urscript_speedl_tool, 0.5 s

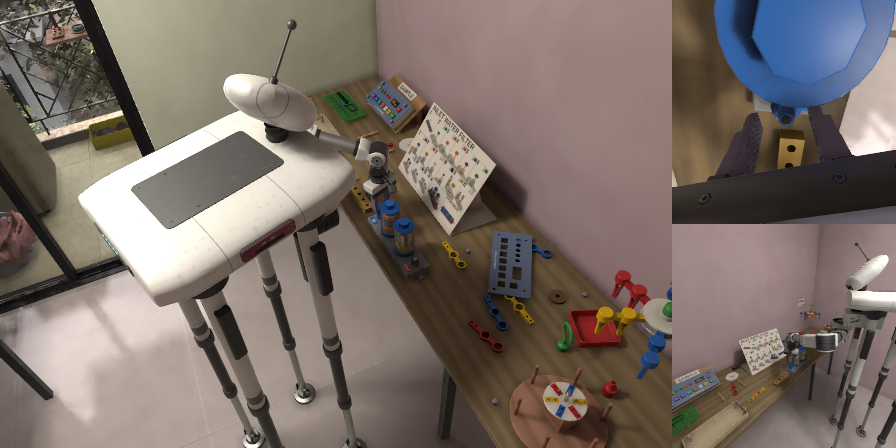R 41 1243 1340, 1 100 1, -76 2 -65, 45. Base. Camera 1334, -7 70 71, 100 10 0

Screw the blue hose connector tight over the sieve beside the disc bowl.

speedl(in_tool([-0.004, 0.003, 0.048, 0.03, 0.27, -0.47]), a=5)
rq_move(151)
set_base([0.000, 0.000, 0.000])
